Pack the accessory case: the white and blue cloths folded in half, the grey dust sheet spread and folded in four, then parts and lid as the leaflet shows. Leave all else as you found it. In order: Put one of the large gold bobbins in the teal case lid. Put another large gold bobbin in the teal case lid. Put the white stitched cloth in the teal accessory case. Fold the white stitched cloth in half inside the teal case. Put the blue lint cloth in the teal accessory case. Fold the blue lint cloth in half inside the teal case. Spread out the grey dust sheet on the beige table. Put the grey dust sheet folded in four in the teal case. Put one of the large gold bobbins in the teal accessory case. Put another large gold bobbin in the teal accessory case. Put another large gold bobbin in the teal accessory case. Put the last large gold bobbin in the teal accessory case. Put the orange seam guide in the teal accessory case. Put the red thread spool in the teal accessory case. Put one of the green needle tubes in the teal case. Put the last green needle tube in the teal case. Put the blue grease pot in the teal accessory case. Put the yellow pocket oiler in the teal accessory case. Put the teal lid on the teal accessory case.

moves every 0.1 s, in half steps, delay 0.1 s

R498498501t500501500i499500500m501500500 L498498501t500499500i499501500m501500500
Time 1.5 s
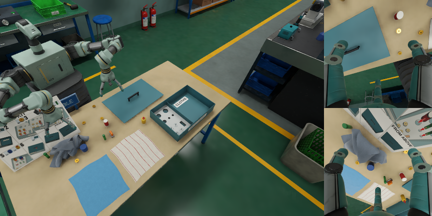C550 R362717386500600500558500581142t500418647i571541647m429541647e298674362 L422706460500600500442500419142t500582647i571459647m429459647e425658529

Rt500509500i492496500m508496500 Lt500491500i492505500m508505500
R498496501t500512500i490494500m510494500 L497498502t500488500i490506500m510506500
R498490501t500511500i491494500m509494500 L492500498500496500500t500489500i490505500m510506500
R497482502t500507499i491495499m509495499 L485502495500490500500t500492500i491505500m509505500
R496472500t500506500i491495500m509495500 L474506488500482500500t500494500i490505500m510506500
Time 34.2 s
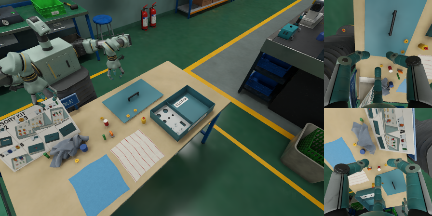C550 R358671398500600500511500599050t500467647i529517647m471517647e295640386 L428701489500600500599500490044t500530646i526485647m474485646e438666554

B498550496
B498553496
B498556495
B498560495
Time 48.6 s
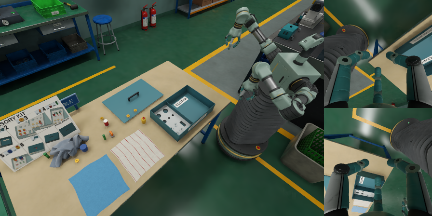C550 R650671564500600500552500415050t500467647i529517647m471517647e693640613 L651701449500600499415500447044t500530646i526485647m474485646e684666392

B505557410
B504556412
B504555414
B504553416
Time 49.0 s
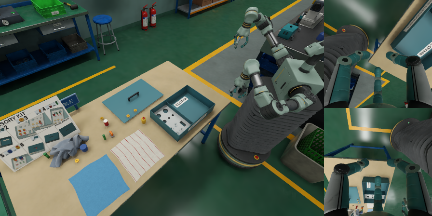C550 R667671567500600500529500404050t500467647i529517647m471517647e720640604 L639701456500600500405500470044t500530646i526485647m474485646e656666393

B504551419
B504548422
B503546427
B503543432
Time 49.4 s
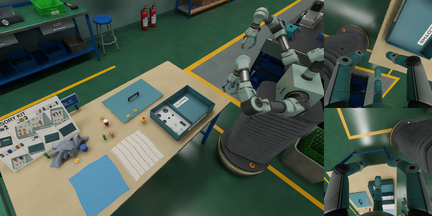C550 R682671566500600500506500400050t500467647i529517647m471517647e743640590 L630701464500600500400500493044t500530646i526485647m474485646e632666399

B502540437
B502536442
B501533448
B501529455
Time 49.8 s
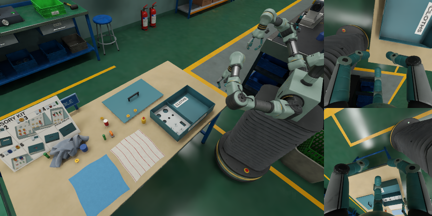C550 R694671563500600500488500401050t500467647i529517647m471517647e758640575 L624701473500600500401500511044t500530646i526485647m474485646e614666408

B501525461
B501520468
B501516475
B500511482
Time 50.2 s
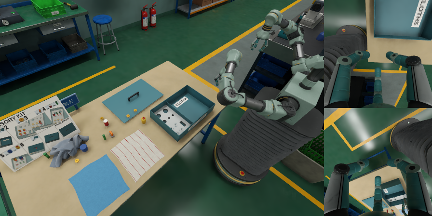C550 R701671560500600500477500403050t500467647i529517647m471517647e766640564 L621701478500600500403500522044t500530646i526485647m474485646e604666415

B500506489
B500503496
B500507500
B501514501
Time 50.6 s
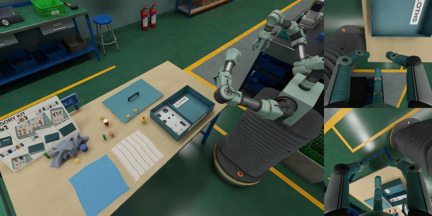C550 R704671559500600500473500404050t500467647i529517647m471517647e768640561 L620701480500600500403500526044t500530646i526485647m474485646e601666417

B502523500
B503532500
B503541500
B504548500
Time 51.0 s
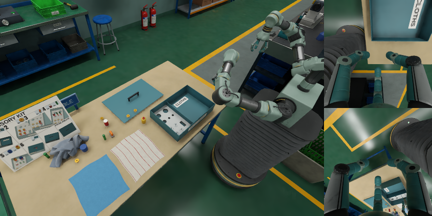C550 R698671554499600500473499404050t500467647i529517647m471517647e762640555 L615701475499600500403499526044t500530646i526485647m474485646e594666411

B505555500
B505560500
B505565499
B505569499
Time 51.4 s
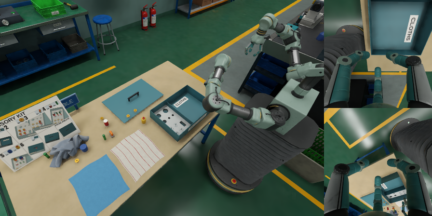C550 R681671540500600500473500404050t500467647i529517647m471517647e745640542 L598701461499600500403500526044t500530646i526485647m474485646e578666398

B506572500
B506574500
B506574500
B506574500
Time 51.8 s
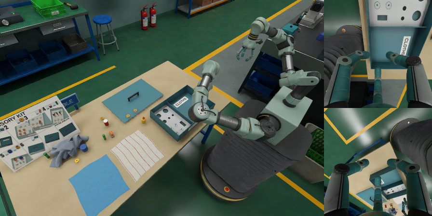C550 R659671521500600500473500404050t500467647i529517647m471517647e723640523 L576701442500600500403500526044t500530646i526485647m474485646e556666379

B506572500
B506569499
B505565500
B505560500
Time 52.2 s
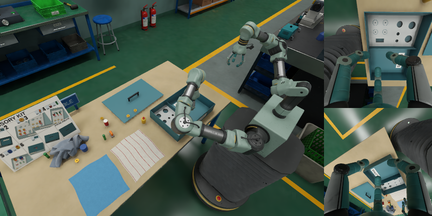C550 R636671502500600500473500404050t500467647i529517647m471517647e701640504 L553701423500600500403500526044t500530646i526485647m474485646e533666361

B504554500
B504548499
B503540500
B503532500
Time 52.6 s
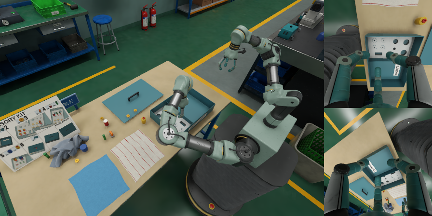C550 R619671487500600500473500404050t500467647i529517647m471517647e684640489 L535701408500600500403500526044t500530646i526485647m474485646e516666346

B502523500
B501515500
hold
hold
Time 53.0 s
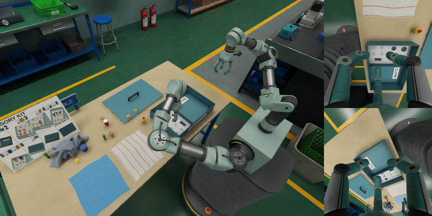C550 R610671481500600500473500404050t500467647i529517647m471517647e676640482 L527701402500600500403500526044t500530646i526485647m474485646e508666340

hold
hold
hold
hold
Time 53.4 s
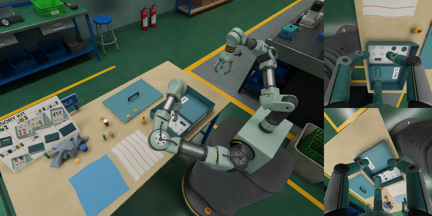C550 R611671481500600500473500404050t500467647i529517647m471517647e676640482 L528701402499600500403500526044t500530646i526485647m474485646e508666339

hold
hold
hold
B500501500
